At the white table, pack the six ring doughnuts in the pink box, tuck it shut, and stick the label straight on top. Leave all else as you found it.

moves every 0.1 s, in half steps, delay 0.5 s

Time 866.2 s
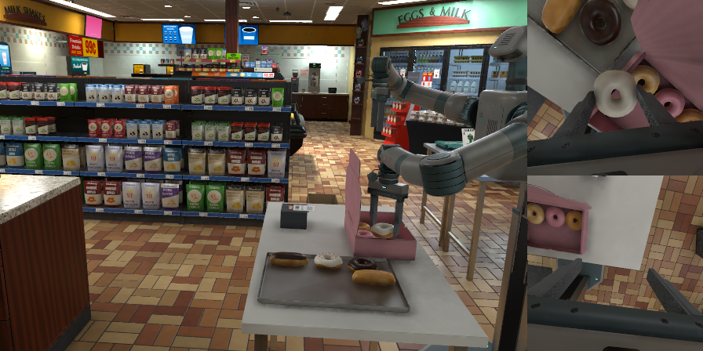C513 R626554727500600500506500600128e674514791 L611629617501600499430501572078e615560536

L544494649503498500500e497508656
L539494628e502502632
L530496599
L521496559
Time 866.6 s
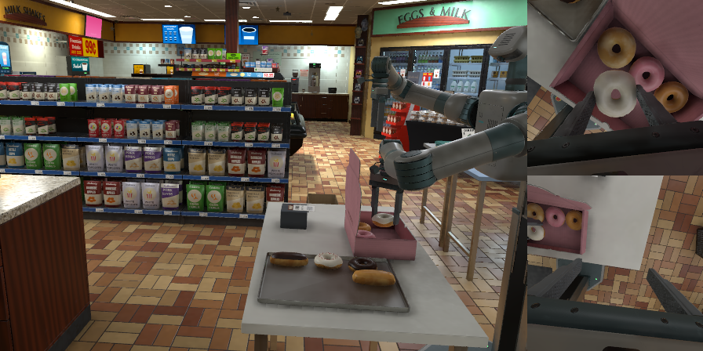C513 R626554727500600500506500600128e674514791 L619628643500600499429501571078e609563563

hold
hold
L502498499500498500500
hold
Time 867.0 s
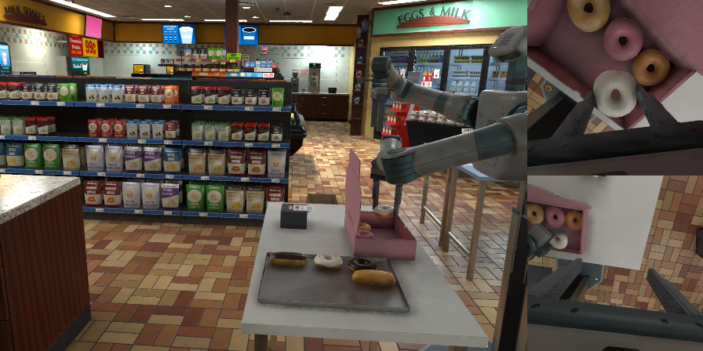C513 R626554727500600500506500600128e674514791 L626628667500600499428500570078e609564586

hold
hold
hold
hold
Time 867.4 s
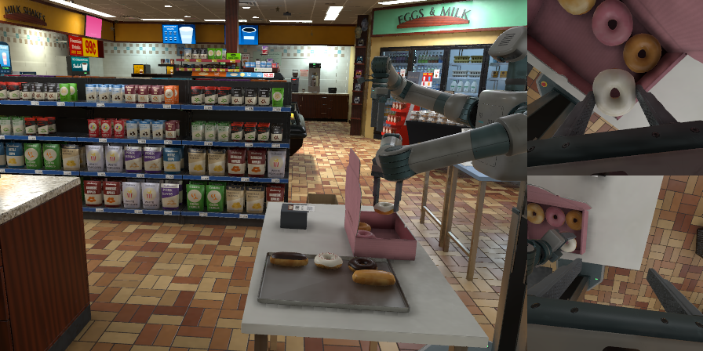C513 R626554727500600500506500600128e674514790 L627628672500600500428500570078e610564589

L501498494
hold
hold
L502498496
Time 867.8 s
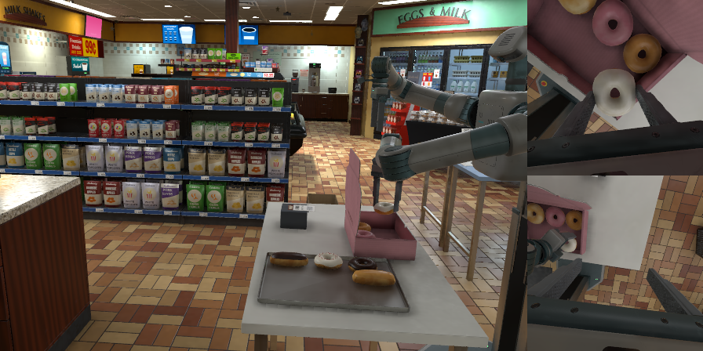C513 R626554727500600500506500600128e674514791 L627628672500600500428500569078e610564590

hold
hold
hold
hold
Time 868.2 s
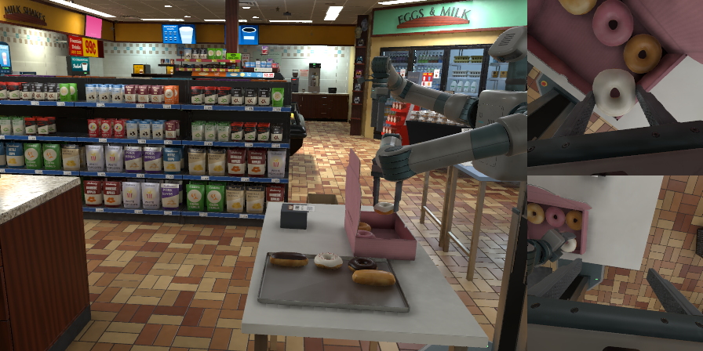C513 R626554727500600500506500600128e674514791 L627628672500600500428500569078e610564589

hold
hold
hold
hold
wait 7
